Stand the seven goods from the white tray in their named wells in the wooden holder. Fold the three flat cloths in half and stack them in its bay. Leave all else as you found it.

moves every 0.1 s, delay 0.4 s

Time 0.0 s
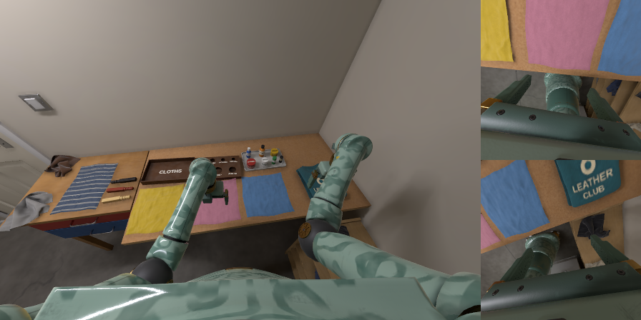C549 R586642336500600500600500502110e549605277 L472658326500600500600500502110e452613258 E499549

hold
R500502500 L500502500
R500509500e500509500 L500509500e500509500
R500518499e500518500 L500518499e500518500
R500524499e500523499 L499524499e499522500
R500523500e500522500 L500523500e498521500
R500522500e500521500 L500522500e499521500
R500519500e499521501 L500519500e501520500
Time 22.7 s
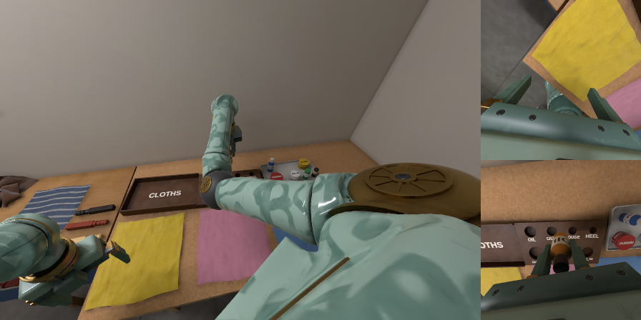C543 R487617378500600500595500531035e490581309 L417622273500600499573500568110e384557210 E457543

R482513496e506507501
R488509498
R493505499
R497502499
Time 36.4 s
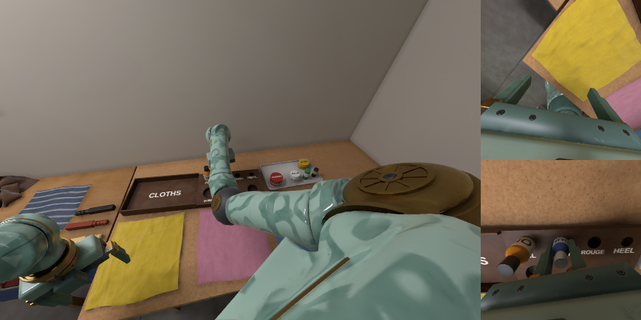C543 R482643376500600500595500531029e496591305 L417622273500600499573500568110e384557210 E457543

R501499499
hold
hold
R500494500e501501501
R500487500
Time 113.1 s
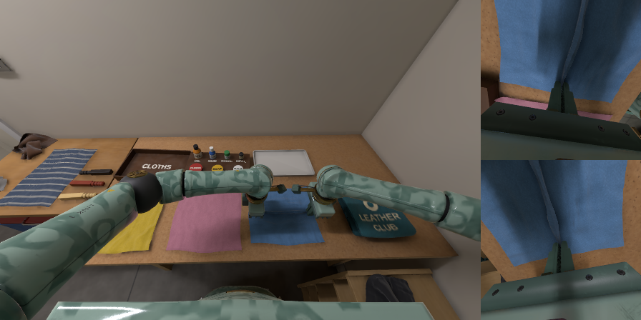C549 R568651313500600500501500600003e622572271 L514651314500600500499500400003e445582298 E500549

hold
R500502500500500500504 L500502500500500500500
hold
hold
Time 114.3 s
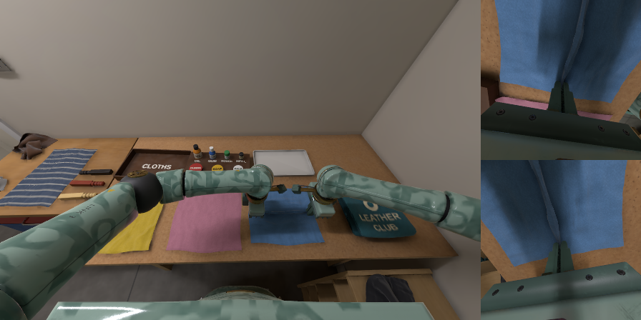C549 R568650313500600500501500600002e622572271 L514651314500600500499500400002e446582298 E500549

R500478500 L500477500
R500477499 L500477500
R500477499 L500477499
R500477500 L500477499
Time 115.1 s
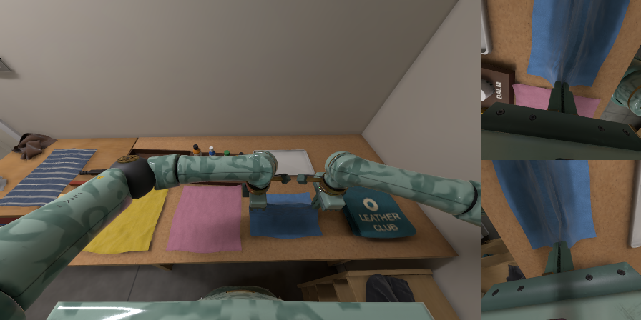C549 R568635313500600500501500600002e625565271 L514635314500600500499500400002e443573302 E500549

R500479500 L499479500e500487505
R500481500 L499480500
R500483499 L500483499
R500486499 L500486500
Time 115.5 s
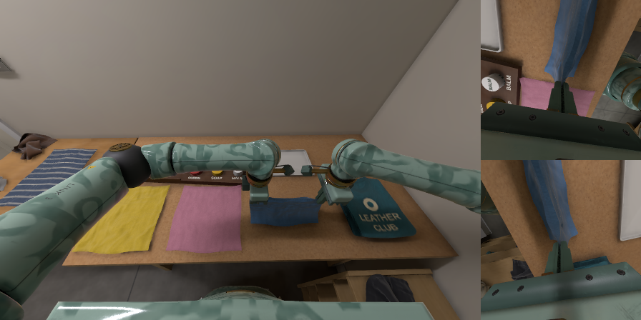C549 R568624313500600500501500600002e626560271 L514624314500600500499500400002e443567305 E500549

R500491500 L500491499
R500494500 L500494499
hold
hold
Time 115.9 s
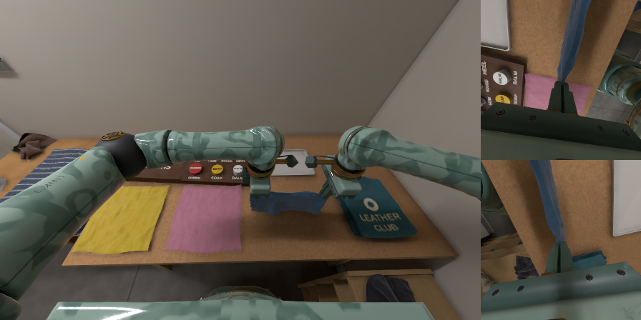C549 R568616313500600500501500600002e627556272 L514616314500600500499500400002e442561307 E500549

hold
hold
hold
hold
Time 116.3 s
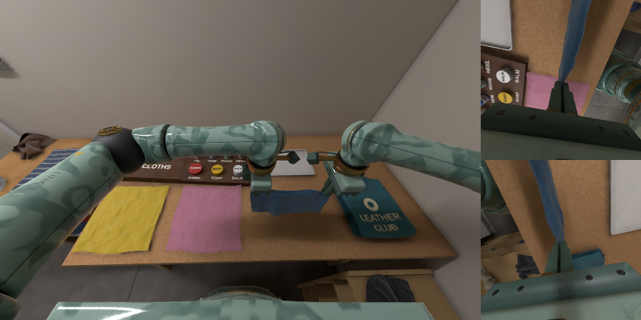C549 R568613313500600500501500600002e627555272 L514613314500600500499500400002e442559307 E500549

hold
hold
hold
hold
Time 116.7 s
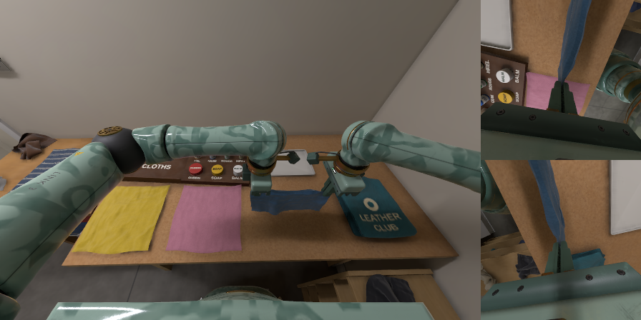C549 R568613313500600500501500600002e627555272 L514613314500600500499500400002e442559307 E500549

hold
hold
hold
hold
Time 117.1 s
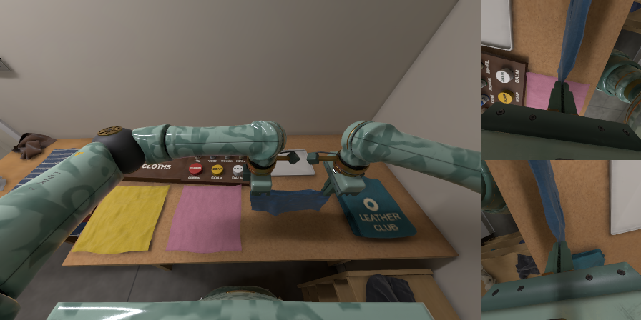C549 R568613313500600500501500600002e627555272 L514613314500600500499500400002e442559307 E500549

hold
hold
hold
hold
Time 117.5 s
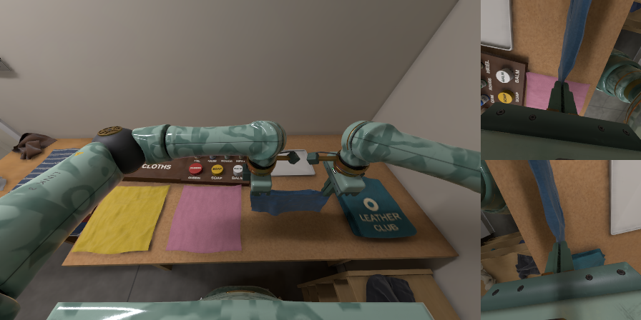C549 R568613313500600500501500600002e627555272 L514613314500600500499500400002e442559307 E500549

hold
hold
hold
B500502500
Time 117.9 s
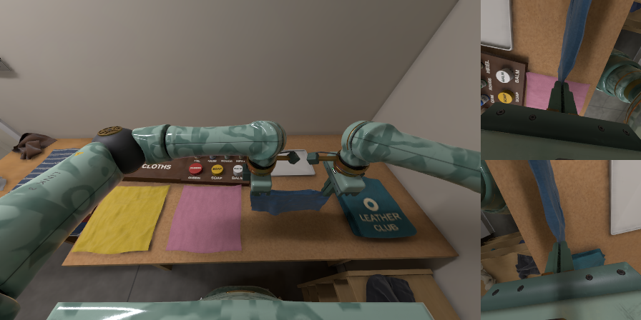C549 R568613313500600500501500600002e627555272 L514613314500600500499500400002e442559307 E500549

B500508500
B501517500
B501527500
B501536500
B501544499
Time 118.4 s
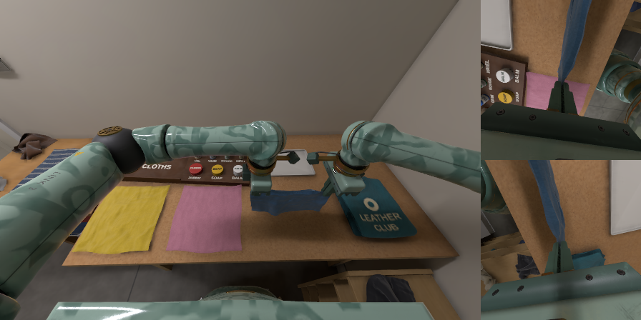C549 R568613313500600500501500600002e627555272 L514613314500600500499500400002e442559307 E500549

B502550499
B502556499
B502560500
B502562500
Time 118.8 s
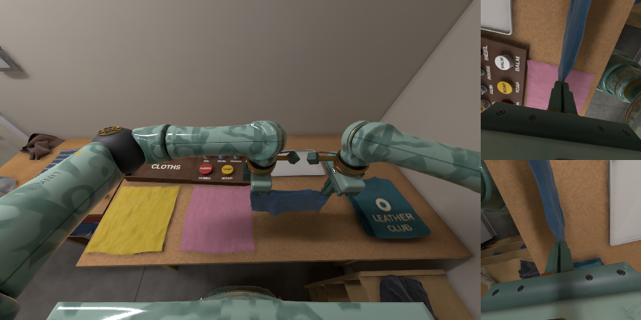C549 R568613313500600500501500600002e630555272 L514613314500600500499500400002e445559307 E500549

B502563499
B502563499
B502561500
B502558500
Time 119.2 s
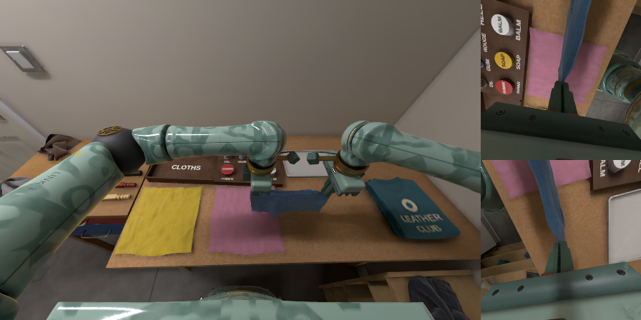C549 R568613313500600500501500600002e631555272 L514613314500600500499500400002e446559307 E500549

B501553499
B501547499
B501539500
B501531500
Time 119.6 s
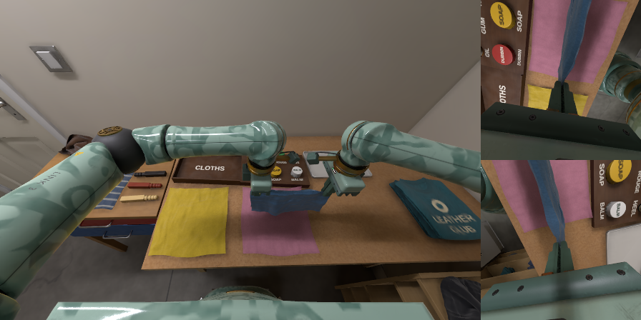C549 R568613313500600500501500600002e631555272 L514613314500600500499500400002e446559307 E500549

B501522500
B501512500
hold
hold
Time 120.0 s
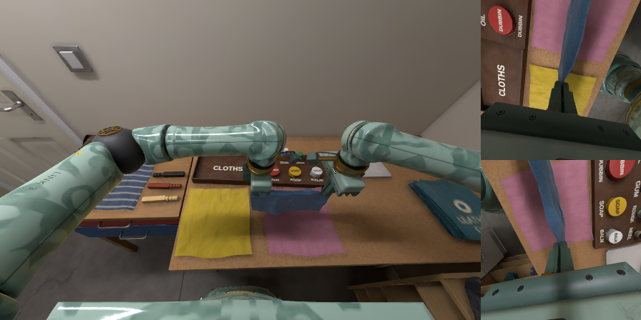C549 R568613313500600500501500600002e630555272 L514613314500600500499500400002e445559307 E500549

hold
hold
hold
hold
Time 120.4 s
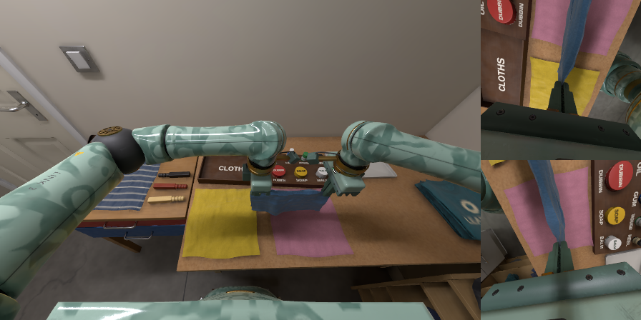C549 R568613313500600500501500600002e627555272 L514613314500600500499500400002e442559307 E500549

hold
hold
hold
hold
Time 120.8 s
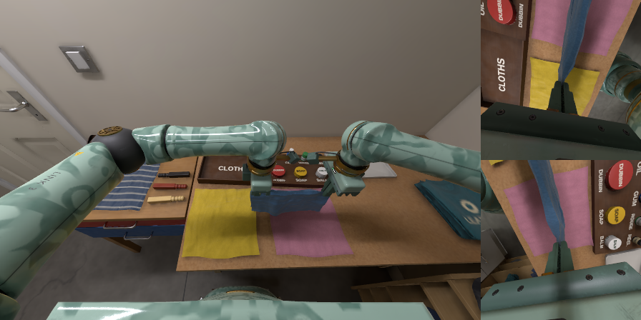C549 R568613313500600500501500600002e628555272 L514613314500600500499500400002e443559307 E500549

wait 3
R496499501 L496499501
R492499502501501500500 L492499503501501500500
R487498504 L487498505
R482498506502500500500 L482498507502500500500
R476497509503500500500 L476497510502500500500
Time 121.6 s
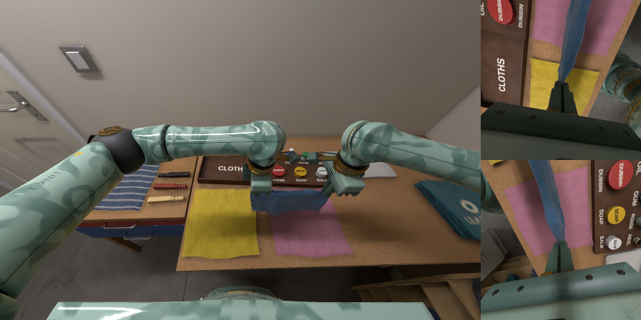C549 R568613313500600500501500600002e627555272 L514613314500600500499500400002e442559307 E500549

R471497510503501500500 L471497512502501500500
R468496512503501500500 L467497513503501501500
R466496513503501500500 L466497514503501501500
R465496512503501500500 L465496514503500500500
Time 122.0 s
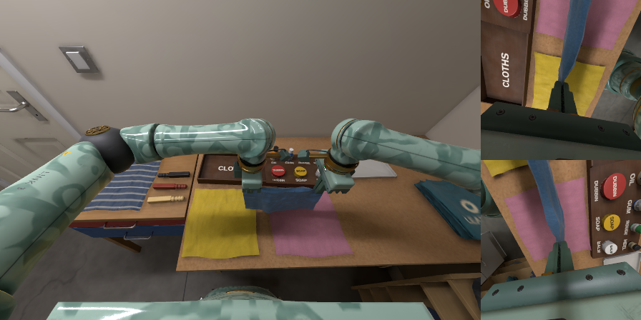C549 R561612315500600502502498600002e624556276 L507612316500600502498502400002e437558307 E500549

R466496512504501500500 L465496514503500500500e469503490
R465496512504500500500 L466496514503501501500
R466496512503500500500 L466497514503501501500
R467496513503501500500 L467497514504501500500
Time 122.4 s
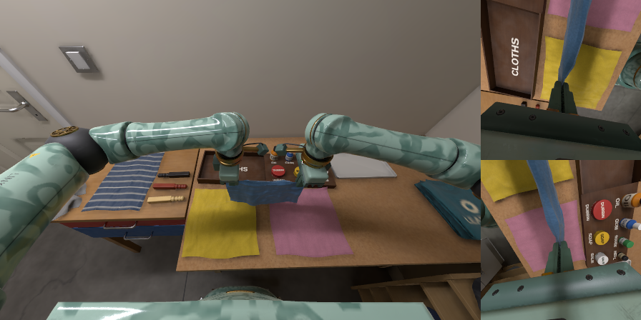C549 R547611321500600506503494600002e614557287 L493611322500600506497506400002e424557305 E500549

R468497514504501500500 L468497516504500500500
R474497518505500500500 L474497520504500500500
R482497523506500501500 L481498524505501500500
R490498529507501501500 L490498530507500500500
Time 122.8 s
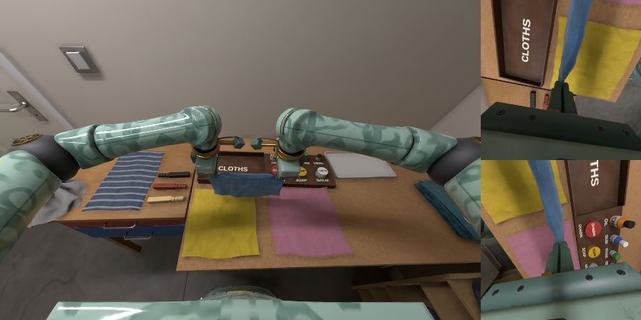C549 R530610327501599511504489599002e598556299 L476610330500599511496511401002e408558300 E500549

R496499534508500500500 L496499534508500500500
R499499537508500500500e490508502 L499499536508500500500
R500499537508500500500e490508502 L500499536508500500500
R500499537509500499500e490506502 L500499536509500499500
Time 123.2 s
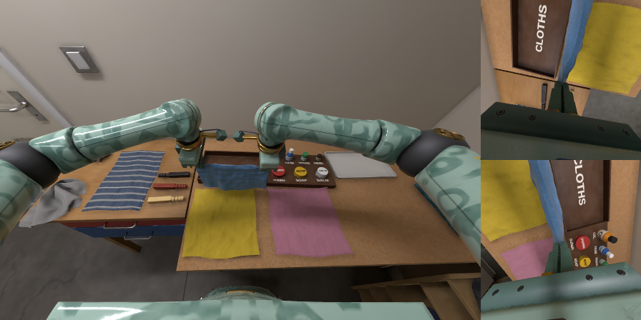C549 R522609336501598518505482598002e590556302 L468609339501599517495517402002e403559297 E500549

R501499537509500499500 L500499536509500499500
R501499537508500500500 L501499537508500500500
R501499537508500500500 L502499537508500500500
R502499537509500500500 L502499537509500499500
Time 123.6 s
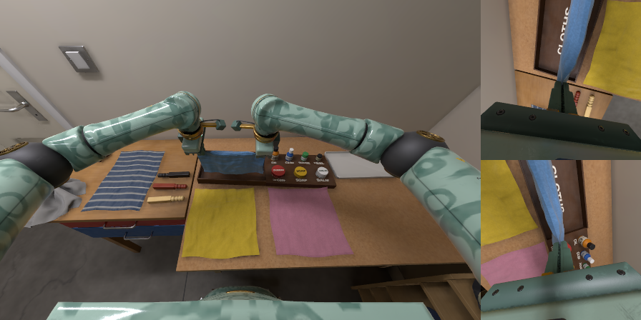C549 R521609352502596528505472596002e585558304 L467608354501596528495528404002e407560298 E500549

R503499537509500500500 L502499536509500499500
R503499536508499500500 L502499536508500500500
R503500536507499500500 L503500535507500500500
R503500534507500499500 L503500532507500499500
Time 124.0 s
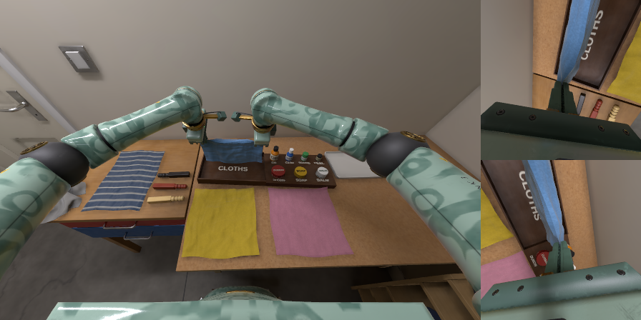C549 R520609368502592539505461592002e579560305 L467609371501592539495539408002e412562300 E500549

R503500529507500499500 L503500529507500499500
R502503522506500500500 L503503522506500500500
R502508516504500500500 L503507515504500500500
R502512509 L502511509
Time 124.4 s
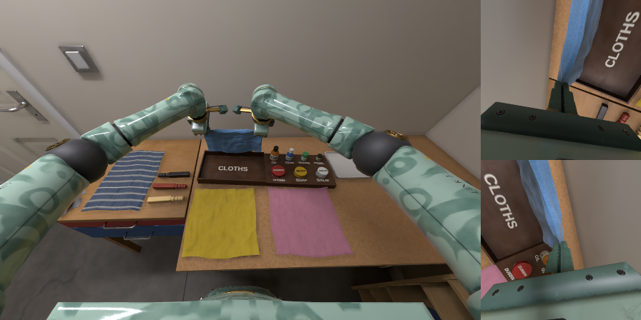C549 R521609385503587549504451587002e570560306 L467609388502587549496549413002e423563304 E500549

R501513504 L501513504
R501513501501500500500 L501513501501500500500
R501511500 L500510500
R501507500 L501507499
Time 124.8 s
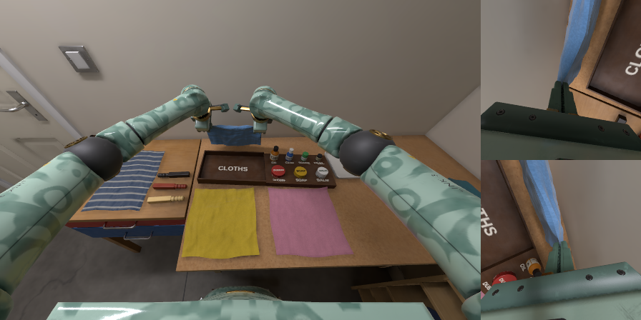C549 R522612393503584554504446584002e564561306 L468613396502584554496554416002e429563305 E500549

R500504500 L501505499
R500502500 L500502500
hold
hold
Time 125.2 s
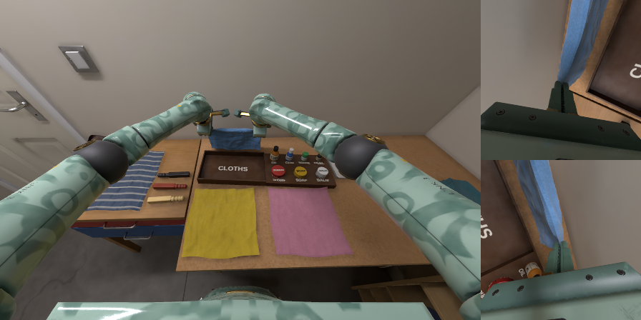C549 R522617394503584555504445584002e563563306 L468617396502584554496554416002e430565305 E500549

hold
hold
hold
L500498499
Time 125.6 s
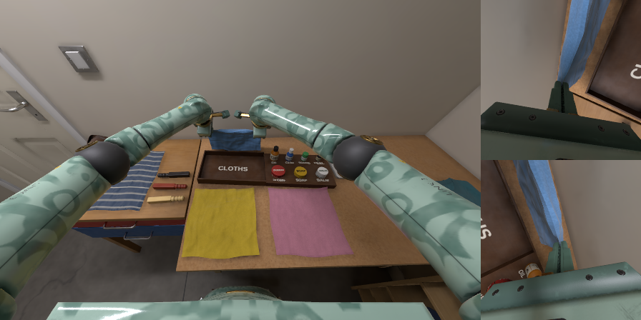C549 R522618394503584555504445584002e563563306 L468618397502584554496554416002e431565304 E500549

hold
L500499499
hold
hold
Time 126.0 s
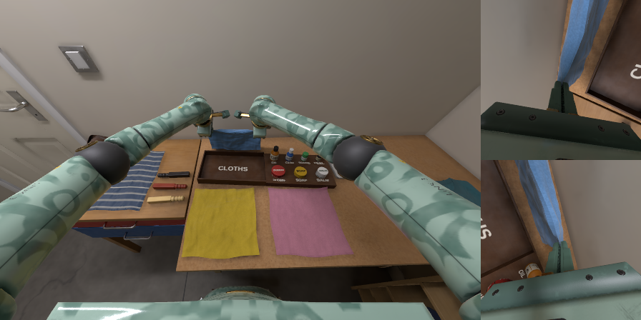C549 R522618394503584555504445584002e563563306 L468618397502584554496554416002e431565304 E500549

hold
hold
hold
hold
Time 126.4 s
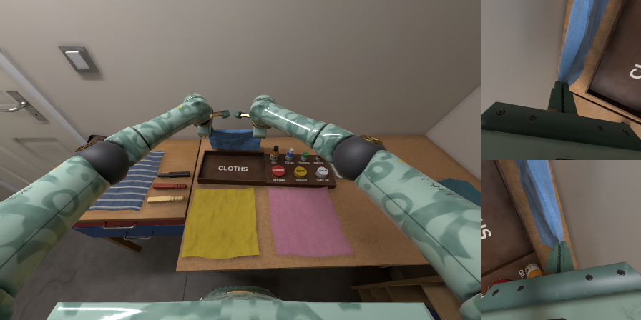C549 R522618394503584555504445584002e563563306 L468618396502584554496554416002e431565304 E500549

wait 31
R500500497 L500500497500500499500
R499502495 L500502495
R499504492 L499504492
R500505489 L498505490
R500506487 L499506488
R499507487500500501500 L499507487
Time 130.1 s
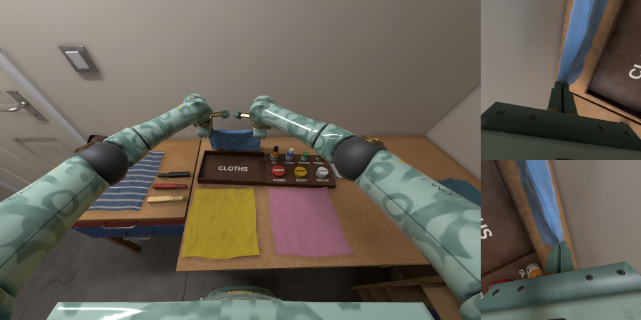C549 R522619393503584555504445584002e564564306 L468618395503584554496554416002e429566304 E500549

R499507487 L499507486
R498507486 L499507486
R499507486 L499507487
R499508487e507503498 L498508487
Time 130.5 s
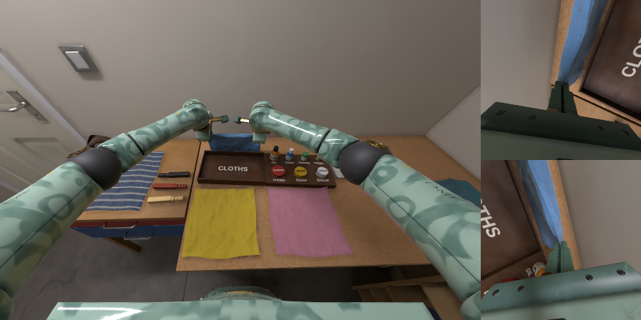C549 R522621388503584555504445584002e567566305 L468621391503584554496554416002e426568303 E500549

R499508487 L499508487
R499507487 L499508487
R499508487 L500508487
R500509488499500500500 L500508488
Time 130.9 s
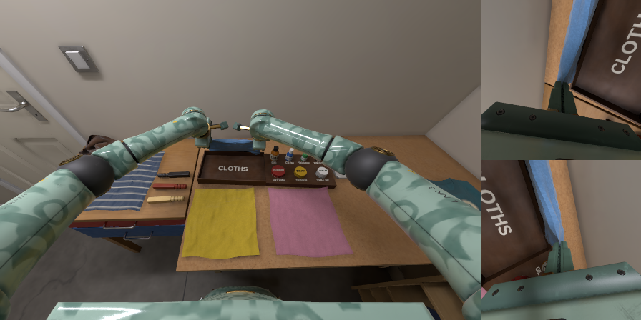C549 R521624382502584555504445584002e571569303 L467624385503584554496554416002e421571300 E500549

R500509487 L500508488
R499508487 L500509487499500500500
R499508487 L499508487
R500508488 L499508487
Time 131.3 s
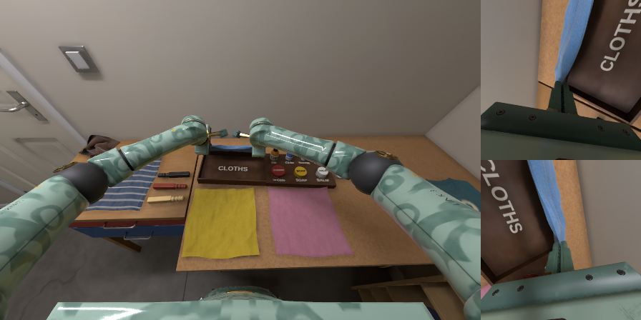C549 R521629376502584554504446584002e575571302 L467629379503584554496554416002e417574297 E500549

R500508488 L499509487
R499508487499500500500 L499508487
R499508487 L499508487
R499508487 L500508487499500500500
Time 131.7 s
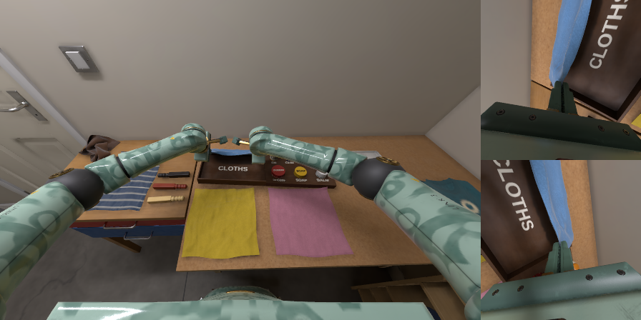C549 R520632371502584554504446584002e576573300 L466632374503584553496554416002e415576295 E500549

R500508487 L500508487
R500508487499500500500 L499508487499500500500
R499507487 L499507487e495501496
R499507487499500500500 L500506487499500500500
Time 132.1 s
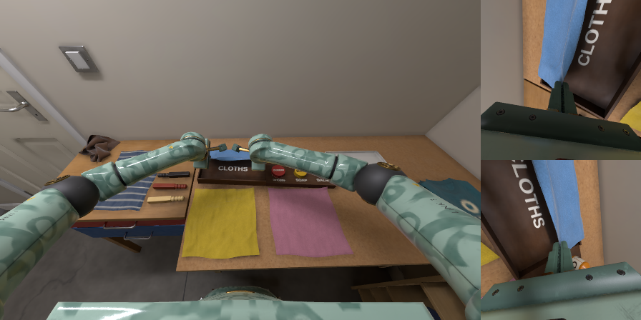C549 R520636366502585553504447585002e578576299 L466636369503585553496553415002e412579292 E500549

R499506487499500500500 L500506488
R500506489499500500500 L499506489499500500500
R500505491499500500500 L499505490499500500500
R500504491499500500500 L500504492499500500500
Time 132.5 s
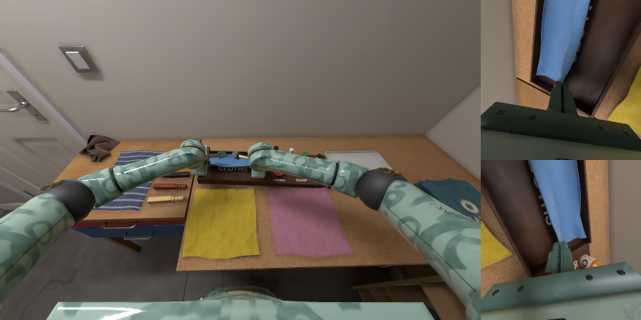C549 R520640360502585552504448585002e580579297 L466640363503585552496552415002e410581290 E500549

R500503493 L500503493
R500503494 L500503494
R500502496 L500502496
R500501498 L500501498
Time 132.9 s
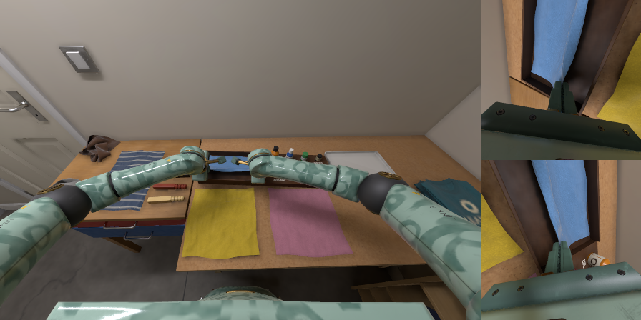C549 R520642356502586551504449586002e581581295 L466642359503586551496551414002e408582288 E500549

R500500499 L500500499
hold
hold
R500499499500500500516 L500499499500500500516
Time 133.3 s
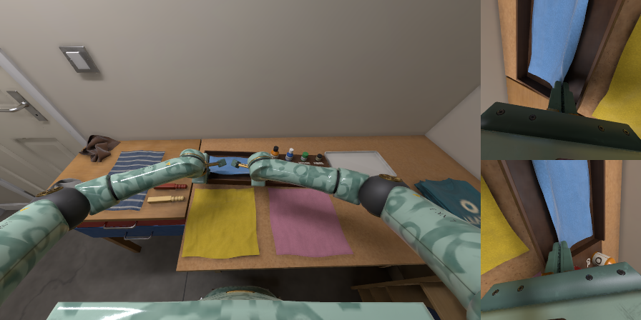C549 R520644354502586550504449586002e582582295 L466643357503586550496550414002e407583287 E500549

hold
hold
R500500500
hold
hold
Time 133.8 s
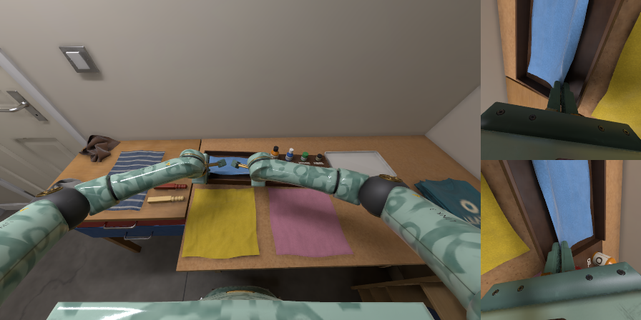C549 R520644353502586550504450586018e582582294 L466644356503586550496550414018e407583287 E500549

hold
R500497499 L500498499
R500495497499500500500 L500496498
R500493495 L499493496
R499490494 L499490493
R499486492e505493503 L499486491499500501500
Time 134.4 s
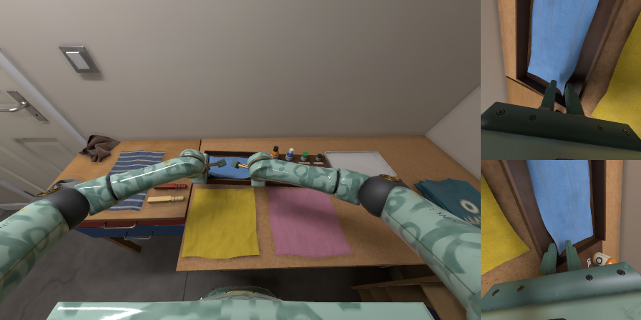C549 R520644353502586550504450586018e582582294 L466643356503586550496550414018e407583287 E500549

R499484490498500500500 L499483490497500501500
R500482488495500500500 L499481488495500500500
R500480488493500501500 L499480488494500500500
R499480488493500501500 L500481488493500500500
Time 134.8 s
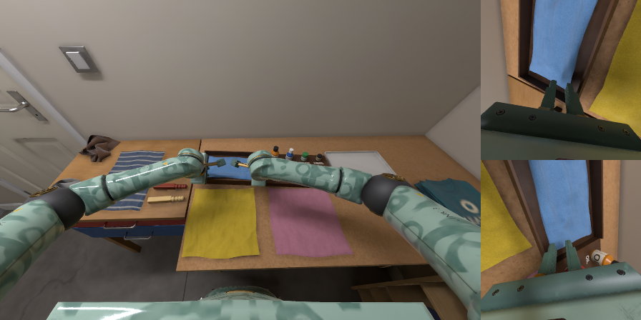C549 R519640351502587550504450587018e583581295 L465640354503586550496550414018e405582287 E500549

R499482490493500500500 L500482489492500501500
R500486491493500500500 L500485492493500501500
R500488493495500500500 L500489494495500500500
R500492495497500500500 L500492495497500500500
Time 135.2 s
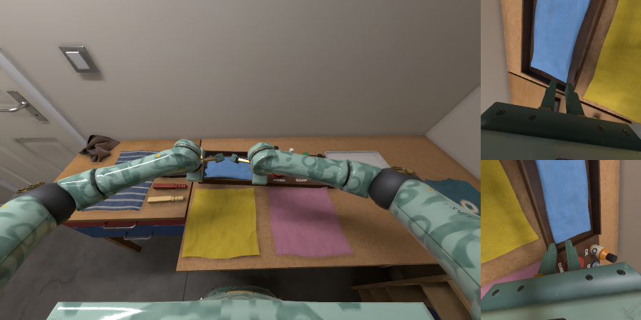C549 R519632347501590543505457590018e585577296 L465632349502590544496544410018e403578288 E500549

R500495497498500500500 L500495497498500500500
L500497498
L500499499
hold
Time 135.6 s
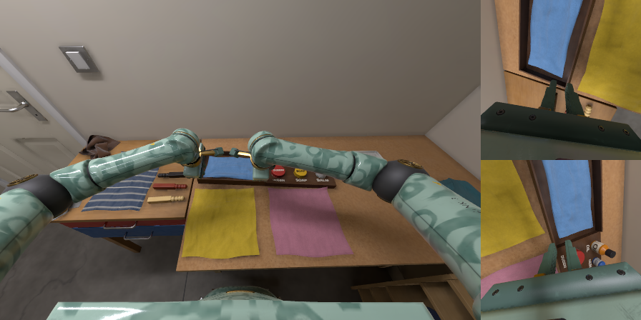C549 R519626343501594535504465593018e586573298 L465626346502594535495535407018e402574290 E500549

hold
R499500496499500500526 L499501496499499500526
R498502492498500499500 L498502491497499501500
R497503485496500500500 L497503484496499501500
R496504479494499500500 L496504477494499500500
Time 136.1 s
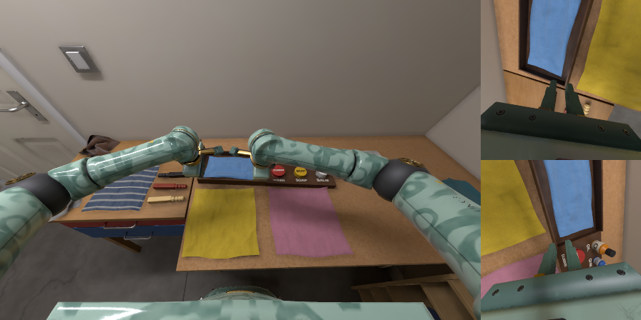C549 R519625343501594534504466594018e586572298 L465625345502594534495534406018e402573290 E500549

R495506472492498500500 L495506470492499500500
R493508467490498500500 L493508464490498501500
R493509464489499500500 L493509461489498500500
R493509464489499500500 L493508461489498500500
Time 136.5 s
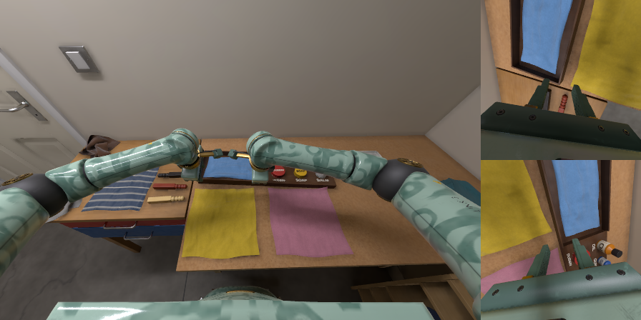C549 R518626338501596530504470595044e585572298 L464626340501596530497530405044e401573289 E500549

R493508467490498500500 L494507464490499500500
R495507471491498500500 L494507469491499500500
R496505477492499500500 L495506475492499500500
R496504482494499500500 L497504480494499500500
